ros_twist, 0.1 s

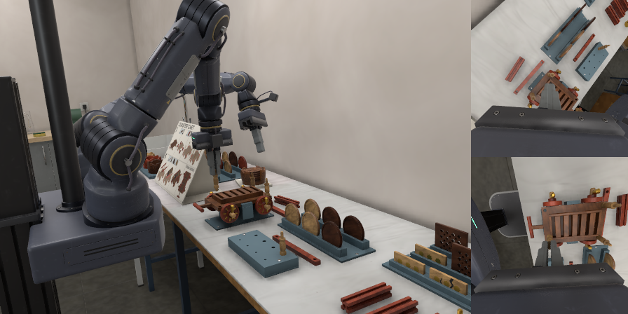R 368 4 173, 0 -1 -100, 100 -1 0, 5. L 534 17 215, 0 -40 -91, -78 -57 25, 0. Base. Camera -44 -1048 440, 41 89 -20, 90 -43 -8

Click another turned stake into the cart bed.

right_twist: {linear: {x: -0.017, y: 0.171, z: -0.058}, angular: {x: 0.00, y: 0.00, z: 0.00}}
right_gripper: {position: 0.000}
left_twist: {linear: {x: -0.069, y: -0.005, z: -0.113}, angular: {x: -0.20, y: 0.67, z: -0.22}}
left_gripper: {position: 0.000}
cmd_vel: {linear: {x: 0.000, y: 0.000}, angular: {z: 0.00}}
